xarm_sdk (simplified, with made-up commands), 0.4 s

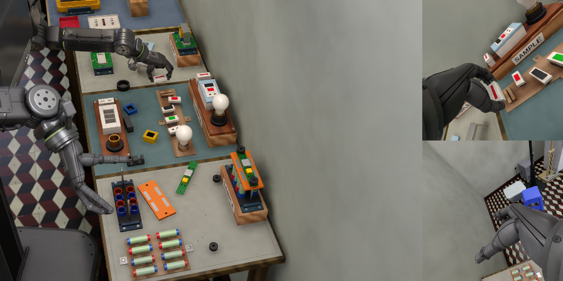R 426 -428 529, 92 0 -39, -19 -88 -44, 81, tips 13 -10 103, 18 89 104, 3 90 105, -11 90 102, -24 88 86. L 441 427 94, 11 7 -99, -95 -27 -13, 42, tips 13 -10 105, 20 -65 105, 5 -65 105, -8 -33 50, -18 -34 45. Base. Camera 565 -1099 1339, 3 70 -71, 100 2 6
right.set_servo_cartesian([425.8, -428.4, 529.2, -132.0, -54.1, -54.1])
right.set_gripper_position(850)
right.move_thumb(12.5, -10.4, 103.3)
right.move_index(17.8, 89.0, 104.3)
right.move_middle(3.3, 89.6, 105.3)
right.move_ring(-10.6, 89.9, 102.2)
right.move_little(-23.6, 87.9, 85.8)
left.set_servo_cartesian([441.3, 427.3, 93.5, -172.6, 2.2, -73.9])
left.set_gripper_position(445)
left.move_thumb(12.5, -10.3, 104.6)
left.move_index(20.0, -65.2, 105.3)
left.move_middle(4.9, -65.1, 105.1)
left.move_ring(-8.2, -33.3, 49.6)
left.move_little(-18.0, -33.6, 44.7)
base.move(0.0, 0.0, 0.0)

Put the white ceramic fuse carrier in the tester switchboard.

right.set_servo_cartesian([424.1, -429.5, 529.4, -132.0, -54.1, -54.1])
left.set_servo_cartesian([333.8, 388.0, 102.8, -167.4, 3.8, -73.7])
left.set_gripper_position(291)
left.move_thumb(14.6, -38.5, 98.5)
left.move_index(18.7, -50.0, 102.3)
left.move_middle(4.5, -51.0, 101.1)
left.move_ring(-8.2, -34.3, 48.3)
left.move_little(-18.1, -34.5, 43.4)
